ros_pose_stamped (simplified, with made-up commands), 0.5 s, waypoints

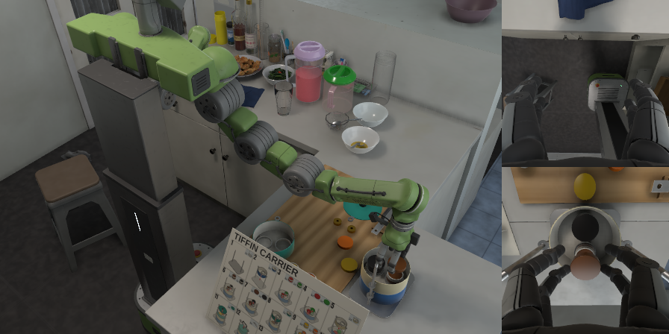R 129 -781 145, 0 2 -100, 100 2 0, 59, tips 19 -38 147, 18 37 146, -18 32 148, -18 -32 148. L 459 262 151, 0 0 -100, 0 -100 0, 126, tips 18 74 147, 18 -74 147, -18 -74 147, -18 74 147. Base. Camera -746 -1049 1253, 56 50 -66, 64 -77 -5
right_pose: {position: {x: 0.1292, y: -0.7815, z: 0.1450}, orientation: {x: -0.700, y: -0.714, z: -0.007, w: 0.008}}
right_gripper: {position: 0.0586}
right_thumb: {thumb_x: 0.0186, thumb_y: -0.0377, thumb_z: 0.1466}
right_index: {index_x: 0.0184, index_y: 0.0369, index_z: 0.1463}
right_middle: {middle_x: -0.0184, middle_y: 0.0321, middle_z: 0.1479}
right_ring: {ring_x: -0.0184, ring_y: -0.0325, ring_z: 0.1479}
left_pose: {position: {x: 0.4594, y: 0.2618, z: 0.1514}, orientation: {x: -1.000, y: 0.000, z: 0.000, w: 0.001}}
left_gripper: {position: 0.1261}
left_thumb: {thumb_x: 0.0184, thumb_y: 0.0740, thumb_z: 0.1466}
left_index: {index_x: 0.0184, index_y: -0.0741, index_z: 0.1465}
left_middle: {middle_x: -0.0184, middle_y: -0.0741, middle_z: 0.1465}
left_ring: {ring_x: -0.0184, ring_y: 0.0741, ring_z: 0.1465}
base: {forward: 0.0000, left: 0.0000, turn_left: 0.000}

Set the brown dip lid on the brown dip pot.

right_pose: {position: {x: 0.1282, y: -0.7877, z: 0.1313}, orientation: {x: -0.710, y: -0.705, z: 0.001, w: 0.001}}
right_gripper: {position: 0.0587}
right_thumb: {thumb_x: 0.0186, thumb_y: -0.0373, thumb_z: 0.1466}
right_index: {index_x: 0.0184, index_y: 0.0367, index_z: 0.1463}
right_middle: {middle_x: -0.0184, middle_y: 0.0290, middle_z: 0.1476}
right_ring: {ring_x: -0.0184, ring_y: -0.0294, ring_z: 0.1476}
left_pose: {position: {x: 0.4592, y: 0.2630, z: 0.1512}, orientation: {x: -1.000, y: 0.000, z: 0.000, w: 0.001}}
base: {forward: 0.0000, left: 0.0001, turn_left: 0.000}
